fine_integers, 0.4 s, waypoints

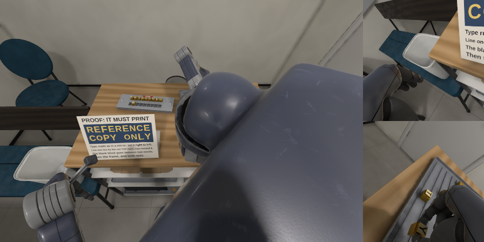R 276 -715 63, 0 0 -100, -77 -63 0, 6, tips 15 32 124, 16 62 125, 7 44 68, -9 41 60, -21 40 55. L 428 3 97, 0 0 -100, -100 0 0, 96, tips 15 12 123, 21 -106 124, 4 -106 125, -13 -107 122, -28 -104 102. Base. Head -62 54. Camera 67 -67 639, 27 -52 -81, -88 -47 0
27583,-71466,6305,28353,-13462,-9,574,1491,3221,12418,1592,6159,12501,675,4432,6786,-944,4093,6045,-2135,4049,5463,42845,338,9701,22215,-22211,-46,9600,1502,1198,12309,2112,-10566,12424,401,-10620,12530,-1256,-10690,12154,-2816,-10436,10223,0,0,0,-10832,9431

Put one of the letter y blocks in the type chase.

30589,-68105,7263,29957,-8025,283,0,1514,3705,12306,1646,5721,12384,668,4428,6770,-954,4063,6065,-2108,3997,5486,42840,344,9704,22206,-22202,-54,9600,1502,1197,12309,2112,-10565,12424,401,-10619,12530,-1256,-10690,12154,-2816,-10435,10223,18,5,3,-10812,9423
